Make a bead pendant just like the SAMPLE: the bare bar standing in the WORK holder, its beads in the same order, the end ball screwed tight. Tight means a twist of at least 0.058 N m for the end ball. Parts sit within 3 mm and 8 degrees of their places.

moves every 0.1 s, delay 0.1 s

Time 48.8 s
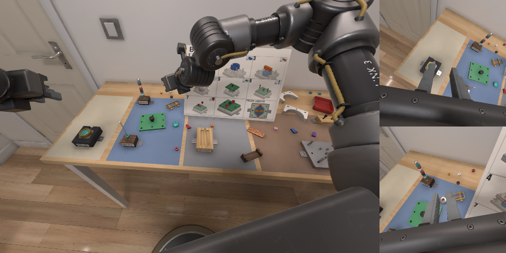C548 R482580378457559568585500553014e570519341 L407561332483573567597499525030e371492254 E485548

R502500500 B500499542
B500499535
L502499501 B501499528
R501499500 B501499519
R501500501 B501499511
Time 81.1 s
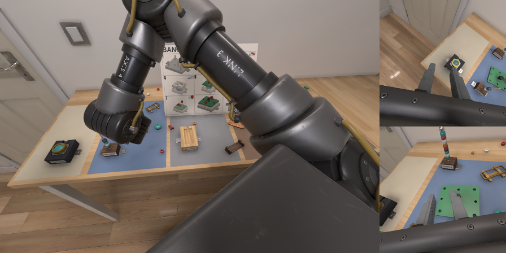C548 R436600354451553570584506554029e489512332 L378561293461573556582499557030e371492207 E465548

R511506565502528503500
R513506566501528501500e497522509
R515506566500526499500
R517506566500524498500
R519508565499522497500
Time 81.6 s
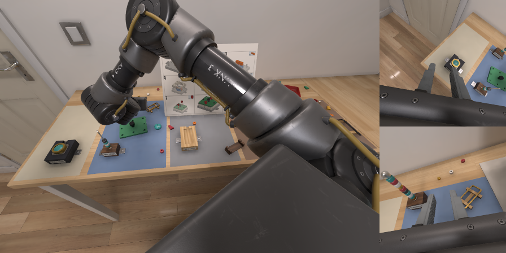C548 R442603387488549586599508509029e487522336 L378561293461573556582499557030e371492207 E465548

R519509563499520497500
R517510557499517497500e498542509
R516511551499514496500e496546504
R515514544499510497500e492547501
R511516535499506498500e493544497
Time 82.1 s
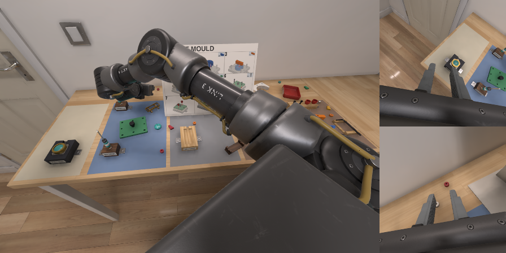C548 R451608417520551583597502476029e486541341 L378561293461573556582499557030e371492207 E465548

R508514523500503499500e496536497 Le501501498
R504508511
hold
R501500500500500500500
hold
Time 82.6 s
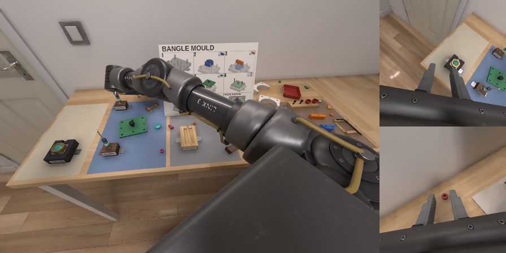C548 R455613427526552582595500470029e484554340 L378560293461573556582499557030e372492207 E465548

hold
R502505506
R504509512
R504512513
R503512511
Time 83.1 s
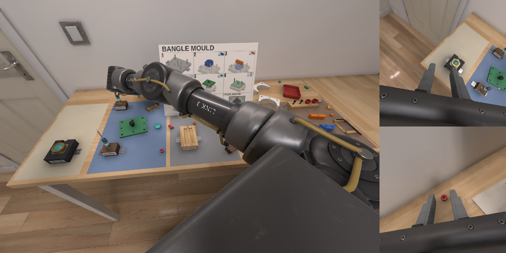C548 R455614429526552581595500470029e483558340 L378560293461573556582499557030e372492207 E465548

R502510507
R501507504e500513497 Le500499500
R500504501e501505499
R503503501e501503499
hold
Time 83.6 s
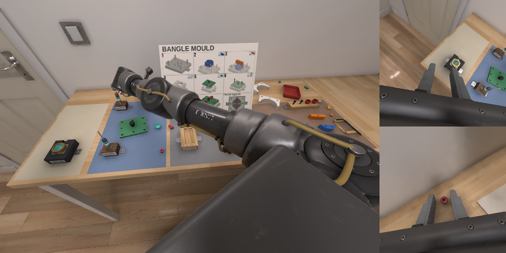C548 R457620433526552581595500469029e482567337 L378560293461573556582499557030e372492207 E465548

hold
hold
R500500500500500500471
hold
hold
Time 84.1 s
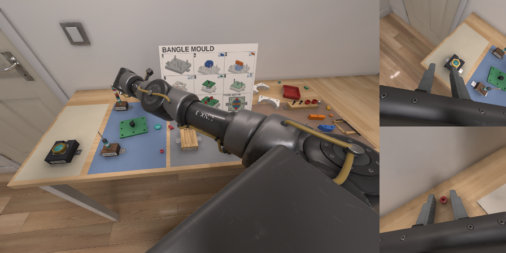C548 R457620433526552582595500470025e482568336 L378561293461573556582499557030e372492207 E465548

hold
hold
hold
R499489500500498500500
R499479499500496500500
R499473497499494500500
